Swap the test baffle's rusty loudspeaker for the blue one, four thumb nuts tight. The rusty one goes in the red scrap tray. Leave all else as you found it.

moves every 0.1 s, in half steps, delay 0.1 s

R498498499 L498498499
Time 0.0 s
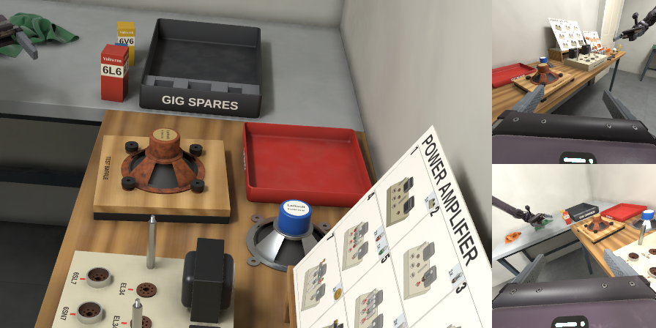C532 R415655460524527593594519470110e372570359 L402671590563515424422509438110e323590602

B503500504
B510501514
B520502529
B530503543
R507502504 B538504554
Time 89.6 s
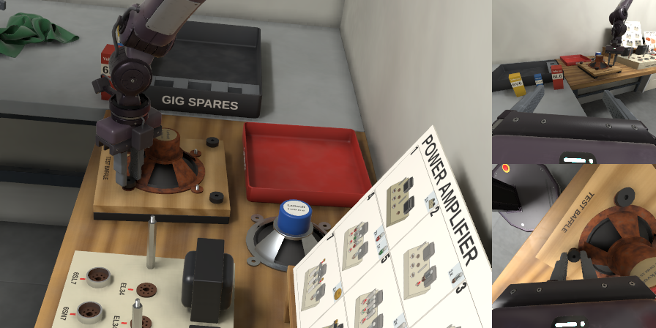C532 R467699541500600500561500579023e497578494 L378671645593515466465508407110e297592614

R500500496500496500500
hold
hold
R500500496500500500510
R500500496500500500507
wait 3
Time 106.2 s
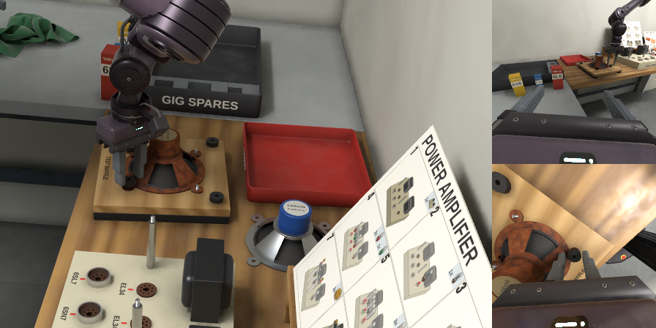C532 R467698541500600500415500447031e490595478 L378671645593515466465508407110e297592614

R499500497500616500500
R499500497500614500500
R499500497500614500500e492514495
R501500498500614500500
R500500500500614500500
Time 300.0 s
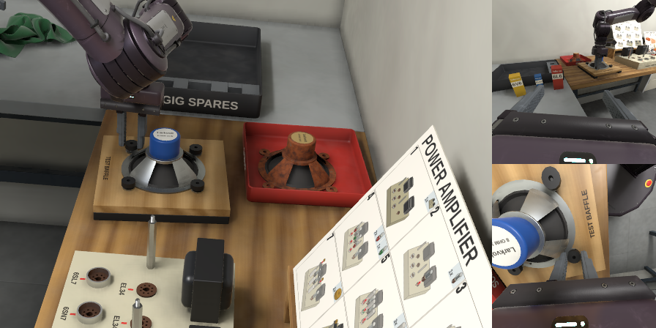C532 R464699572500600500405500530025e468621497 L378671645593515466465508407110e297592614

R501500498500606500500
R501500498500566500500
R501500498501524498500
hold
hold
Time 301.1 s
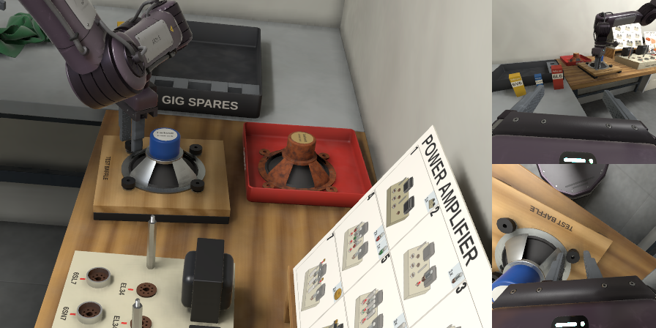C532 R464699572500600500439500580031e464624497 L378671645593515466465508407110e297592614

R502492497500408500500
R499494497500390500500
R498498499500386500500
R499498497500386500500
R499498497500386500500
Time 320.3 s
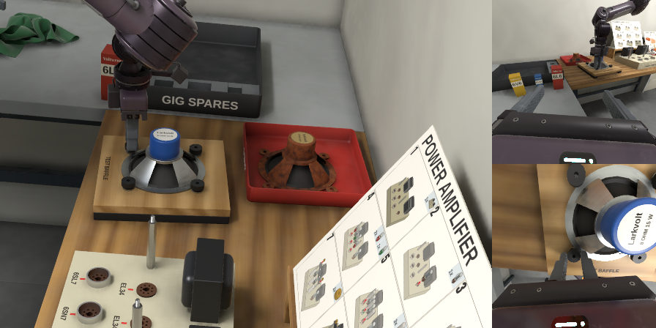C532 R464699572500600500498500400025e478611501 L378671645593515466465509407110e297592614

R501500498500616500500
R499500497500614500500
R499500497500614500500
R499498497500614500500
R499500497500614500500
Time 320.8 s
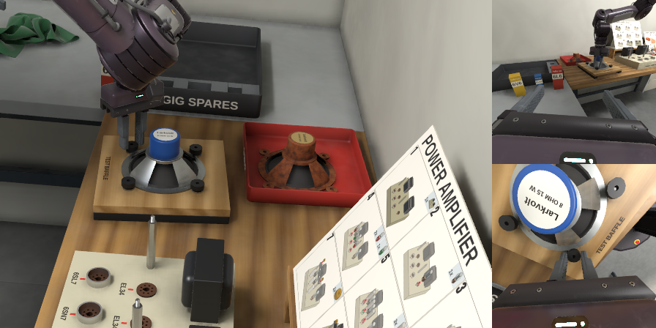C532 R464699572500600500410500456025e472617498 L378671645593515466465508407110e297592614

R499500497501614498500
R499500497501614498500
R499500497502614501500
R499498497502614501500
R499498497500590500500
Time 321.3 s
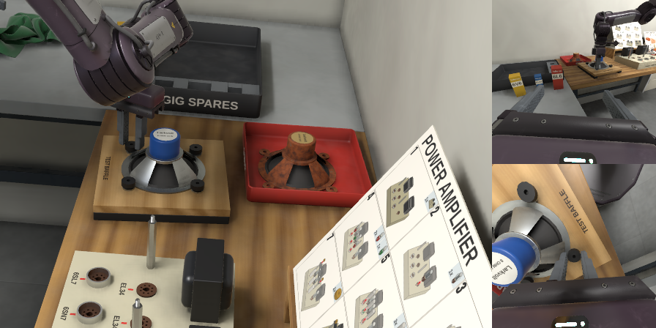C532 R464699572500600500419500559025e463624496 L378671645593515466465508407110e297592614

R499498497500542500500
R499498497500510500500
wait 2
R499498497500500500510
R499498497500500500506
hold
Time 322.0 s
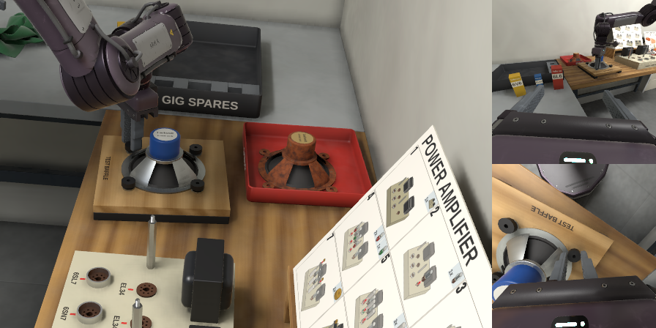C532 R464699572500600500441500580025e461625496 L378671645593515466465508407110e297592614

hold
hold
hold
R502498497500474500500
R501496498500428500500
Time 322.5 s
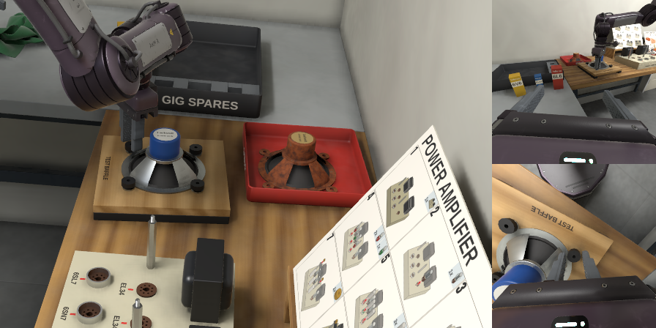C532 R464699572500600500434500575031e462624496 L378671645593515466465509407110e297592614

R501494498500396500500
R499496497500386500500
R499498497500386500500
R499498497500386500500
R501498498500386500500
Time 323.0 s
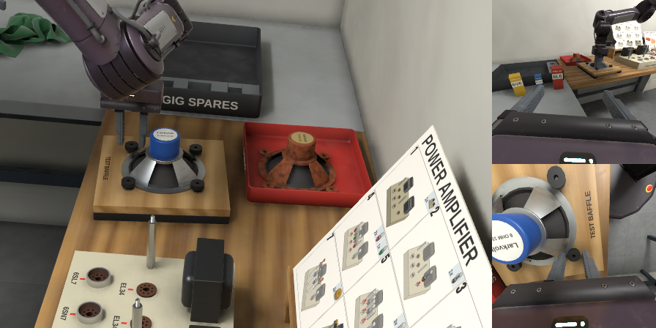C532 R464698572501600500402501481031e471618498 L378671645593515466465508407110e297592614

R499498497500384500500
R499498497500384500500
R499500497500386500500
R501500498500386500500
R501498498500386500500
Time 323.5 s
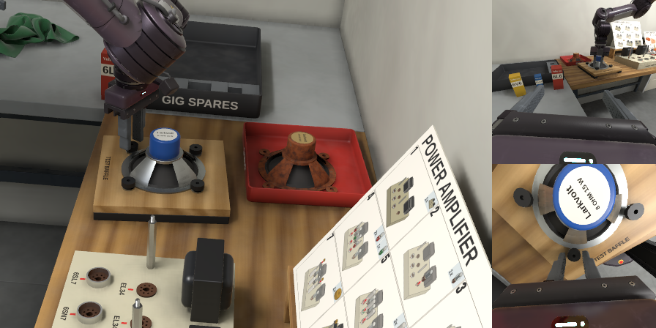C532 R464699572501600500472500404031e477612500 L378671645593515466465508407110e297592614

R499498497500386500500
R499498497500386500500
R499498497500386500500
R501498498500386500500
R499498497500386500500
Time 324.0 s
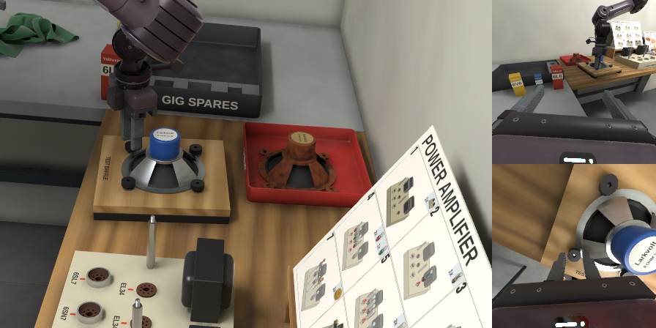C532 R464698572500600500572500430031e482605503 L378671645593515466465508407110e297592614

R499498497500386500500
R499498497500384500500
R501498498500384500500
R499500497500386500500
R499502497500386500500
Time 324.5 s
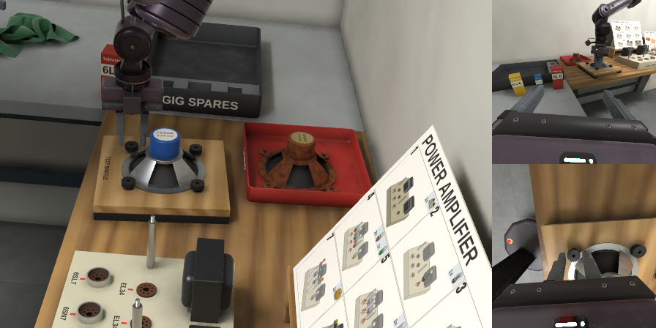C532 R464698572501600500595499532031e486598507 L378671645593515466465508407110e297592614

R499502497500386500500
R499500497500386500500
R500500496500412500500
R502500497500458500500
hold
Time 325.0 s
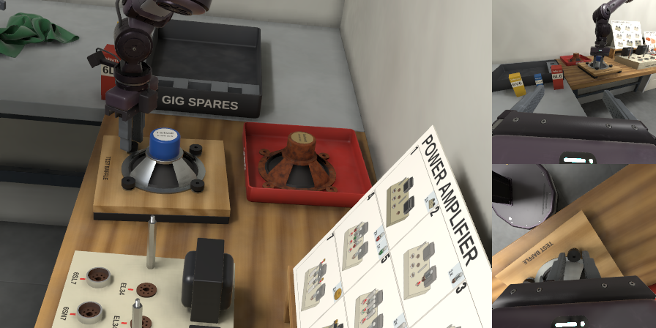C532 R465699572500600500540499592031e488592511 L378671645593515466465508407110e297592614

hold
R499498497
R499498497500500500486
hold
hold
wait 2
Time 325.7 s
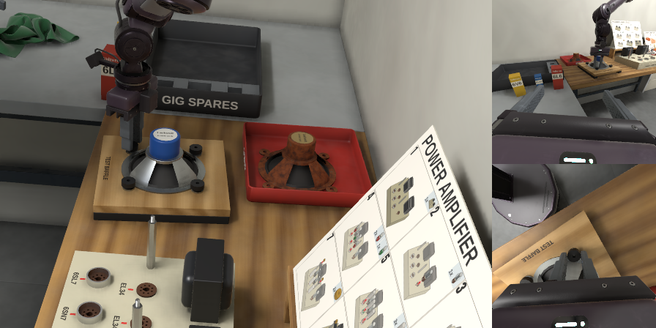C532 R464699572500600500540500592025e488592511 L378671645593515466465508407110e297592614

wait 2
R498498499500500500490
R498498499500526500500
R498498499502572501500
R499500497502602501500
R499500497500610500500
R499500497500612500500
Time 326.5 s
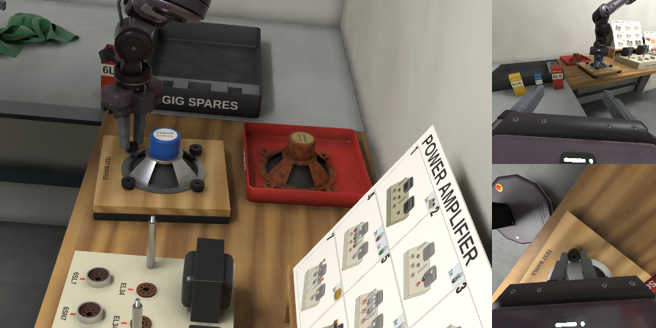C532 R464699572500600500583500556023e486597509 L378671645593515466465508407110e297592614

R499500497502612501500
R499500497502612501500
R499500497500612500500
R499500497500612500500
R499500497500612500500
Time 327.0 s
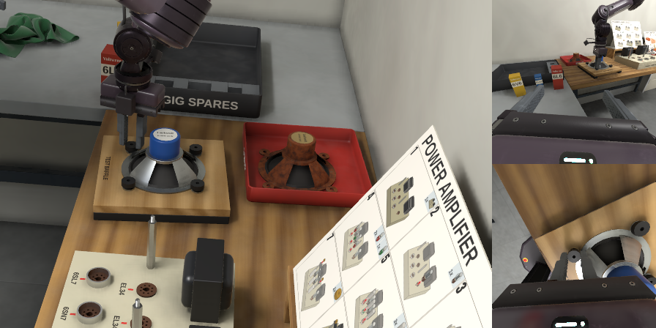C532 R464699572500600500589500455023e483604504 L378671645593515466465508407110e297592614

R499500497500612500500
R499500497500612500500
R499500497500614500500
R498500499502614501500
R498500499502612501500
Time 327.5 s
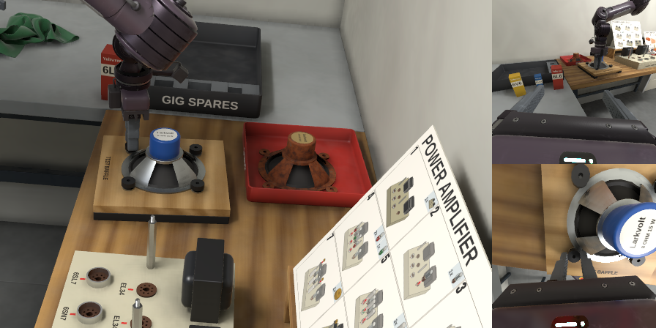C532 R465699572500600500502500400023e478611501 L378671645593515466465508407110e297592614

R498500499500612500500
R498500499500612500500
R498500499502612501500
R498500499502612501500
R498500499500612500500
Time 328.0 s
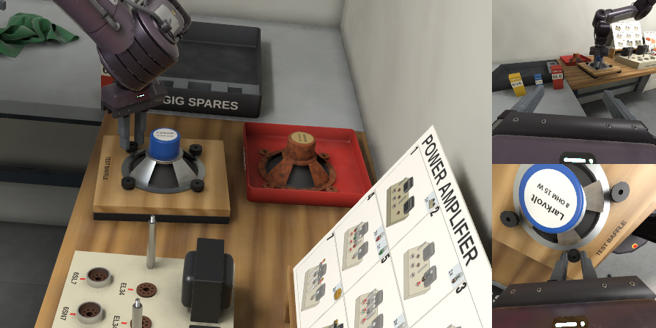C532 R464699572500600500414500450023e472617498 L378671645593515466465508407110e297592614

R498500499500614500500
R498500499502612501500
R498500499503586499500
R500500500500542500500
R500500500500512500500
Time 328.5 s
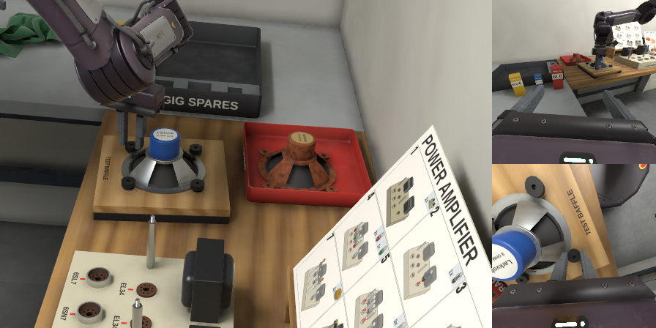C532 R464699572500600500407500538023e466622497 L378671645593515466465508407110e297592614

hold
hold
R500500500502502501510
R500500500502502501507
hold
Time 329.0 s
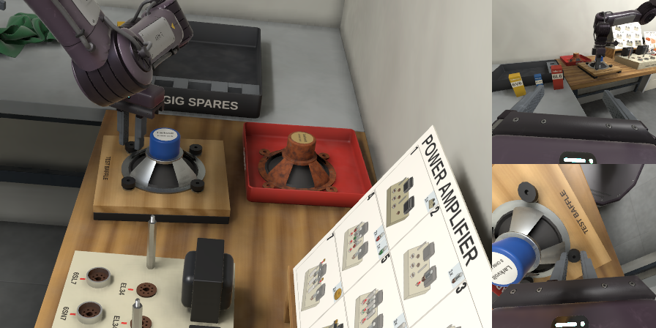C532 R464699572500600500408500540023e466622497 L378671645593515466465508407110e297592614

hold
R502498497
hold
R502492497
R502478497e512490508
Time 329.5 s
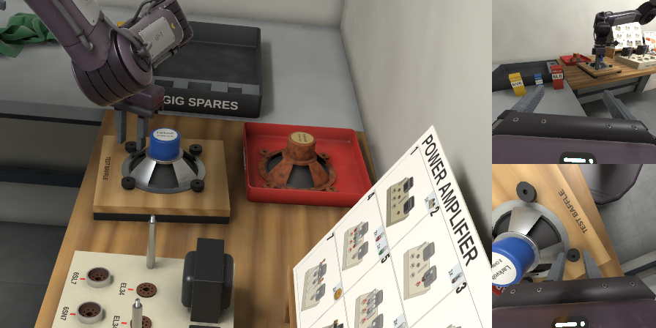C532 R464699572500600500408500540033e466622497 L378671645593515466465508407110e297592614

R500460500501498498500e544464516
R497446501e577432525
R500444496e578422526
R502454494e555436521
R499466494499500502500e533456516
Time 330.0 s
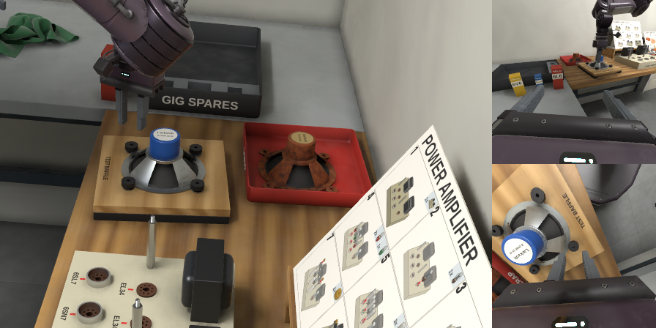C532 R464686572501600501408501539030e481607501 L378671645593515466465508407110e297592614

R499482494e514478511
hold
hold
hold
R503490495503500499540
R506478487505500496540e516482486
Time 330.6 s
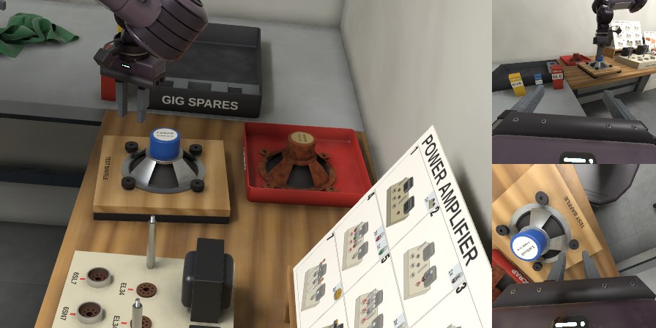C532 R464684572500600500408500539030e484604501 L378671645593515466465508407110e297592614

R512462477510500492540e530464472
R520450468515500488540e538450455
R524450458519500486540e538444437
R528458452522500483537e529450417
R532468447525500483500e514460400
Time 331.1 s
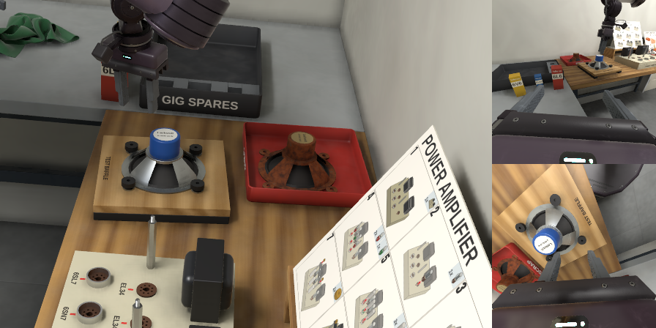C532 R469673564511599514408504540064e492592485 L378671645593515466465508407110e297592614

R529474447526500481500e499470390
R521482459520500484500e492480412
R516488472513500491500e491482444
R509494487507500497500e497486472
hold
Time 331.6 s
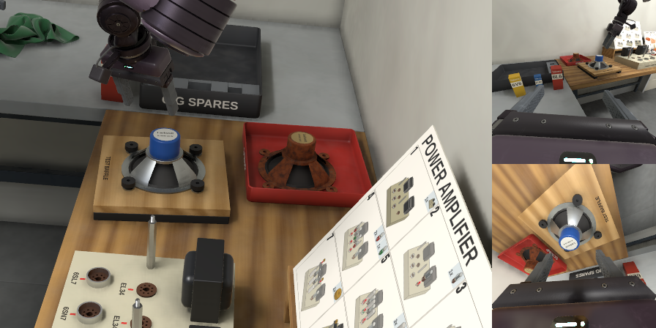C532 R476667553523592530409509541080e492585465 L378671644593515466465509407110e297592614

hold
hold
R499498497
hold
hold
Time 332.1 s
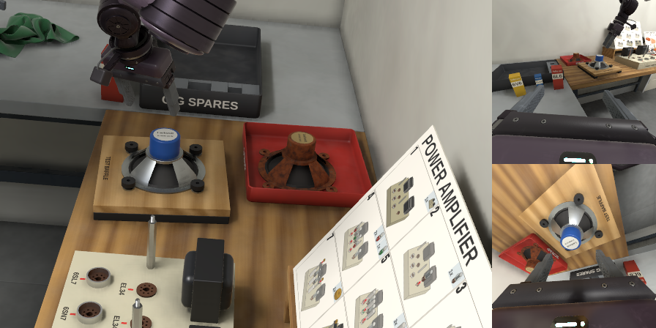C532 R476667554523592531409509541080e492585465 L378671645593515466465508407110e297592614

hold
hold
hold
hold
hold
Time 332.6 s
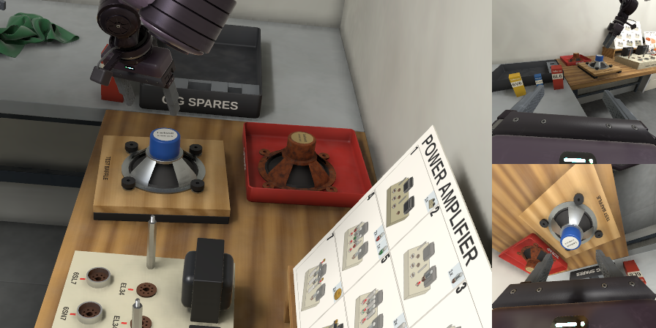C532 R476667554523592531409509541080e492585465 L378671645593515466465508407110e297592614

hold
hold
hold
hold
hold
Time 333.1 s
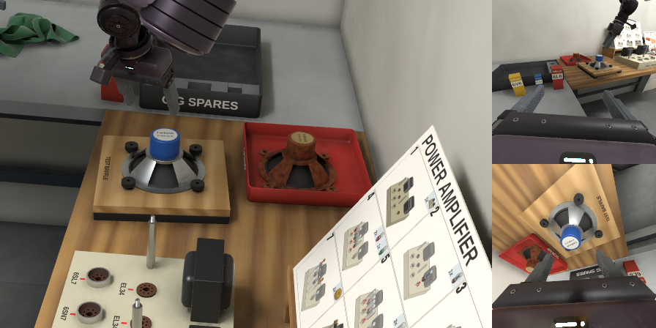C532 R476667554523592531409509541080e492585465 L378671645593515466465509407110e297592614

done
